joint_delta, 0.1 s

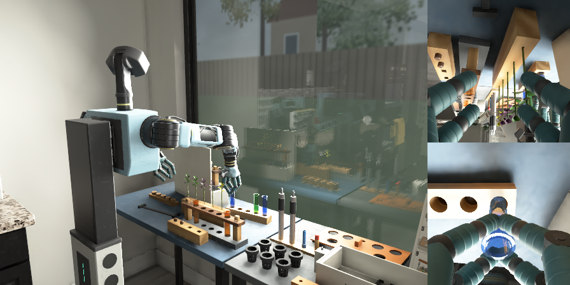R joints 82 8 -109 51 93 -65 -54, 595 -68 124, 10 2 -99, -14 99 0, 0, tips 19 -6 130, 19 7 130, -19 5 131, -19 -4 131. L joints 83 83 -109 126 -72 37 37, 383 180 200, 16 -65 -74, 97 23 0, 39, tips 19 28 131, 19 -28 131, -19 -27 131, -19 27 131. Torso joints 806. Base. Camera -636 -1184 673, 69 70 -18, 71 -71 -2

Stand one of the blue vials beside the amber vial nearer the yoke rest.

R510506503512501492504501t500506497i500489495m500487494r500513494 Lt500500501i500501500m500500500r500500500
